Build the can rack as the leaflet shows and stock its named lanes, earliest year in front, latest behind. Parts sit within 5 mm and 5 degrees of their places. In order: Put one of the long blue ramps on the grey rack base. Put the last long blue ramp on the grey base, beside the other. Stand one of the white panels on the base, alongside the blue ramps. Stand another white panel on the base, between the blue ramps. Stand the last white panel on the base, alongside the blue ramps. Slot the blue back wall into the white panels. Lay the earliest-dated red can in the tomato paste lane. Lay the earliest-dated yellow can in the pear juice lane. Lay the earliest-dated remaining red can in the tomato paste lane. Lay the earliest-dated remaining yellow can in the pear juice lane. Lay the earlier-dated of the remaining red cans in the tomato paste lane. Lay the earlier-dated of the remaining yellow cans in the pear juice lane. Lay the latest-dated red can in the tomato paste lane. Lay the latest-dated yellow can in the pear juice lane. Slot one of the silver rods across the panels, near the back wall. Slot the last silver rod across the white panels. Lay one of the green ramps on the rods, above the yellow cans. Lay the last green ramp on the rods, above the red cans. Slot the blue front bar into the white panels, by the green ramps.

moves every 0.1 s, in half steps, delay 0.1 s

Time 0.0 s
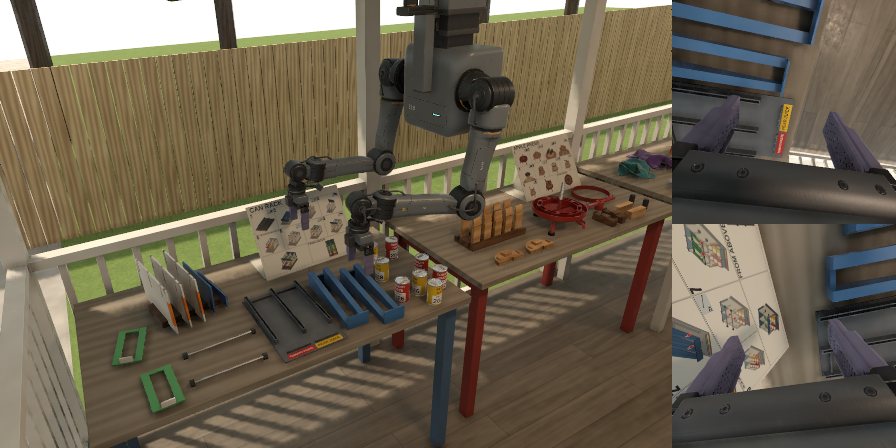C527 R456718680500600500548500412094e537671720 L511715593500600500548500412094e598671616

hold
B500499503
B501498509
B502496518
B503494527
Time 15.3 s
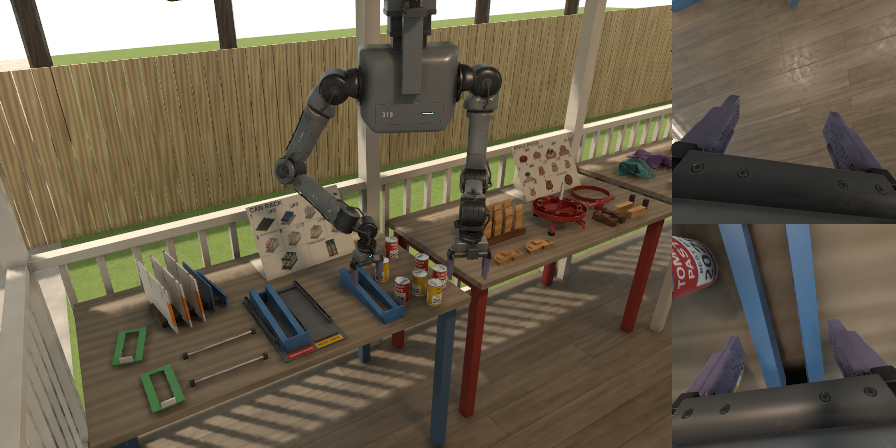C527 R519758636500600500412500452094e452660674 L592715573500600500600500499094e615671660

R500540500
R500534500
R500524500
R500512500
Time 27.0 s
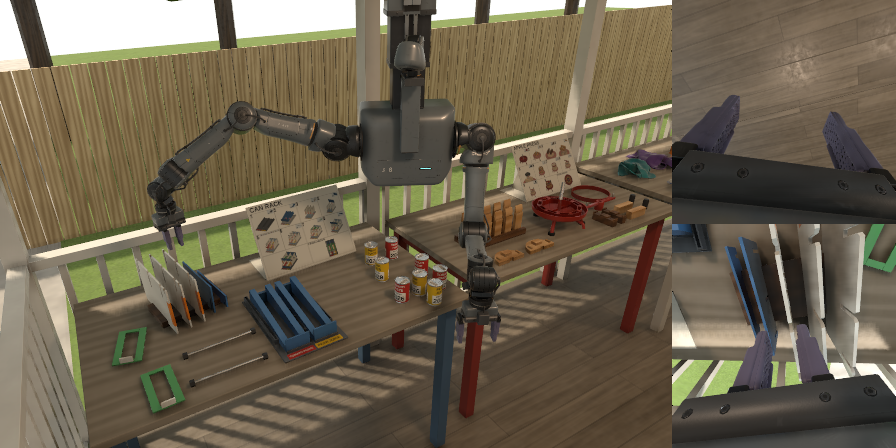C527 R353710627503600503422504437030e416608658 L598759552500600500600500505094e613715641

R500540500e500542498 L500540500e500540500
R500536502e500540498 L500536500e500540498
R500528500e502534500 L500528500e500540498
R500518500e502524498 L500518500e500528498
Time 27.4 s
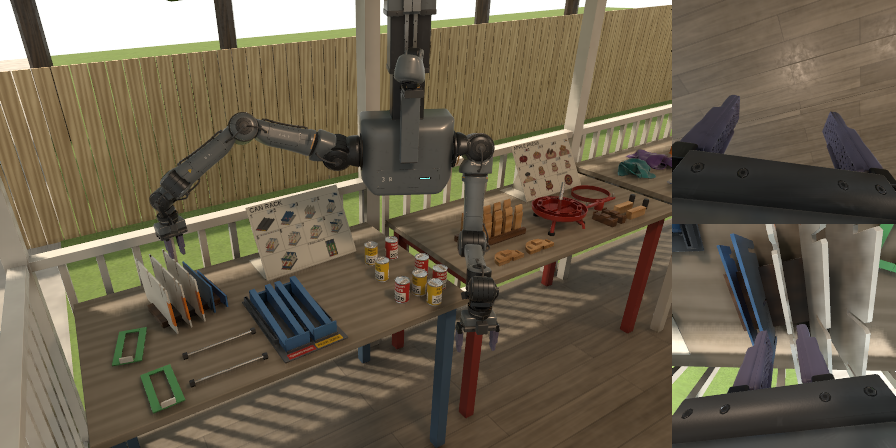C527 R353719627503600503422504437030e416617658 L598768552500600500600500504094e613725641

R500508500500500498500 L500508500
hold
hold
hold
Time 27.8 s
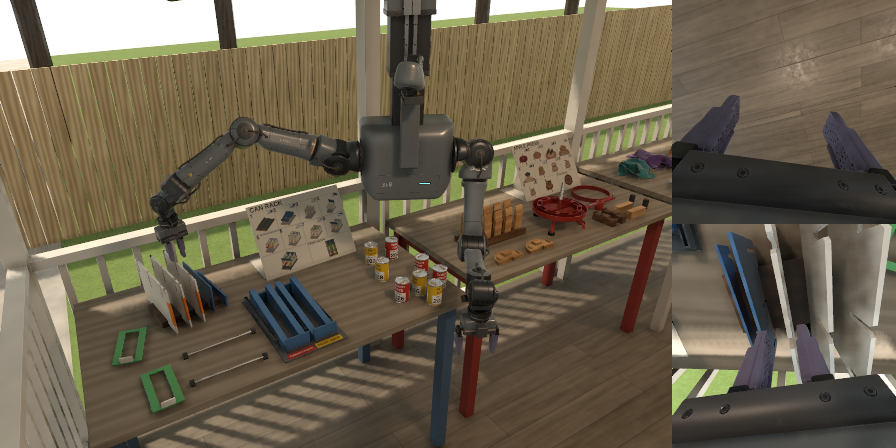C527 R352721627504600503422505437030e417620658 L598770552500600500600500505094e613728641

hold
R500518498
R500536496500498502500
R500548498
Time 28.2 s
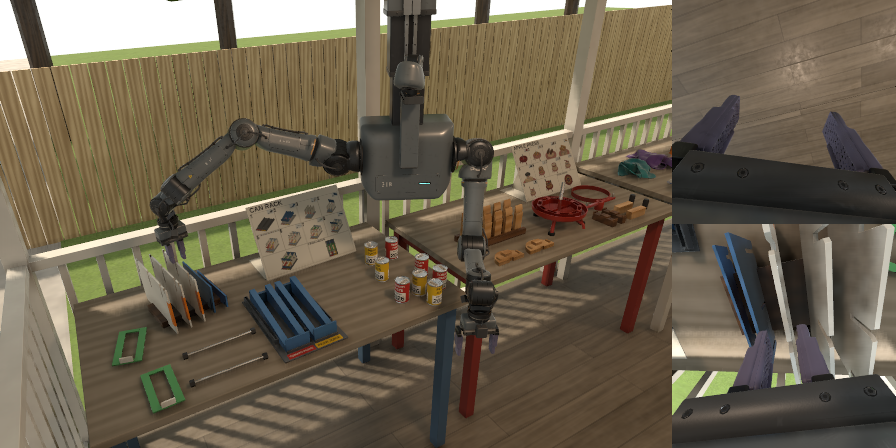C527 R352724626504600503423504437030e416621658 L598770552500600500600500505094e613728641

R500550498
R500550500
R500548500
R498542500500500500500
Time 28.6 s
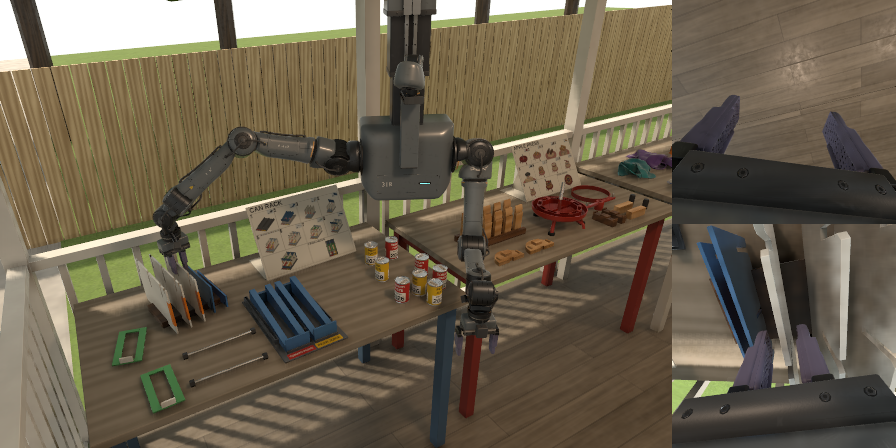C527 R352735626503600503423504436030e415628656 L598770552500600500600500505094e613728641

R500532500
R500518500
hold
hold
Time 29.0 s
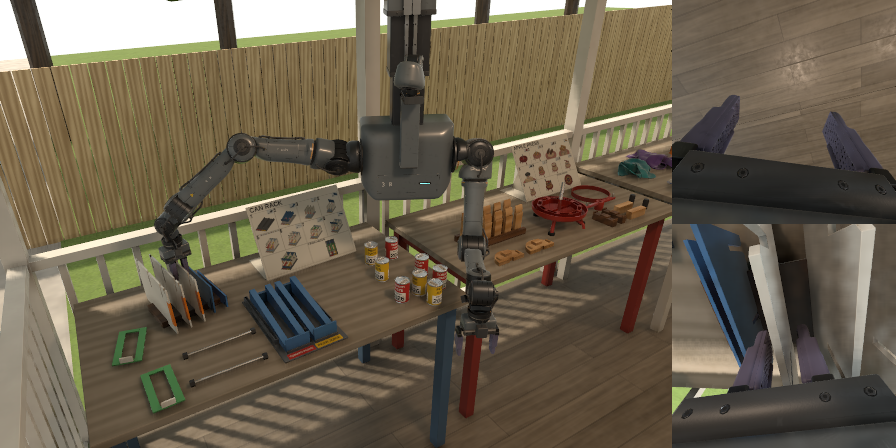C527 R352741626503600503423504436030e414632655 L598770552500600500600500505094e613728641

R500500498500500500470
hold
hold
hold
